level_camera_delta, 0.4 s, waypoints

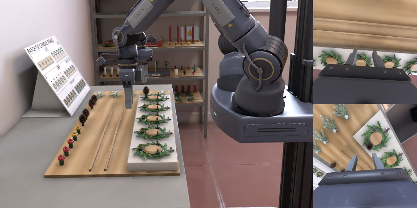R -77 337 1476, 0 100 0, 82 0 -57, 46. L -99 363 1233, 0 100 0, 1 0 100, 46. Base. Camera 459, -1 29 96, 100 2 0

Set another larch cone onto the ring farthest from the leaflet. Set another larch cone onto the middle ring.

R433511490500413499500 L404504514500500500500
